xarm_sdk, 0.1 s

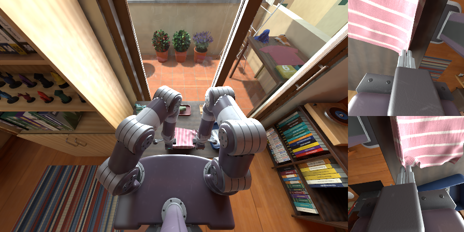R 279 -169 70, 0 0 -100, 100 0 0, 3. L 282 32 67, 1 0 -100, -100 0 -1, 2. Base. Head 0 57. Camera 12 -1 895, 54 0 -84, 0 -100 0
right.set_servo_cartesian([278.5, -168.6, 70.2, -179.8, -0.1, 89.9])
right.set_gripper_position(24)
left.set_servo_cartesian([282.4, 31.6, 66.5, -179.3, -0.1, -89.9])
left.set_gripper_position(18)
base.move(0.0, 0.0, 0.0)
head.move(0.0, 57.4)

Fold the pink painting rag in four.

right.set_servo_cartesian([261.6, -170.2, 64.3, -179.7, 0.0, 89.9])
right.set_gripper_position(32)
left.set_servo_cartesian([265.3, 31.5, 59.8, -179.5, 0.1, -89.9])
left.set_gripper_position(26)
base.move(0.0, -0.1, 0.0)
head.move(-0.1, 57.4)
